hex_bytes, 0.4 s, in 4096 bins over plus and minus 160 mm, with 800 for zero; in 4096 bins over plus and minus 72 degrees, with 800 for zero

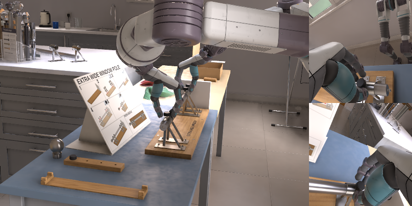R 161 389 1775, -4 100 5, -81 -6 58, 27, tips 22 34 153, 34 81 154, 9 81 155. L 57 388 1349, 5 100 1, -94 6 -33, 27, tips 22 -34 153, 34 -81 155, 8 -82 154. Base. Camera 533, 1 26 97, 100 -3 0

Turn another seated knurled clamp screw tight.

7FA7F98067FE8414F2C758008008008008008008008008008128038027FE7AD373C6E80080080080080080080D801801800800800
